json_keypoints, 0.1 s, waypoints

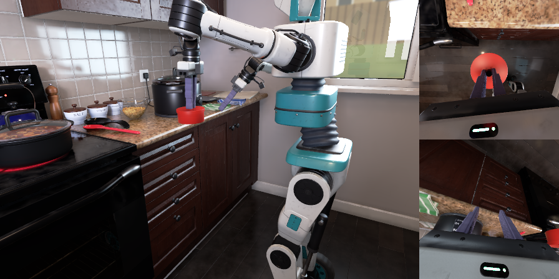R 454 -81 980, 59 19 -79, -31 95 0, 59. L 429 220 1042, 7 1 -100, 15 -99 0, 16. Base. Camera -174 1043 1226, 51 -80 -31, -85 -53 -3
{"right": {"points": [383.3, -104.6, 1074.5, 466.2, -119.2, 980.2, 441.3, -43.7, 980.1]}, "left": {"points": [421.3, 218.6, 1161.3, 432.2, 202.0, 1041.5, 426.8, 238.0, 1041.6]}, "base": [0.0, 0.0, 0.000]}

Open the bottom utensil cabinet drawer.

{"right": {"points": [382.4, -103.8, 1075.2, 465.1, -119.2, 980.9, 440.9, -43.5, 980.7]}, "left": {"points": [420.4, 219.5, 1162.0, 430.4, 211.0, 1042.3, 427.4, 231.1, 1042.3]}, "base": [0.8, 0.0, 0.017]}
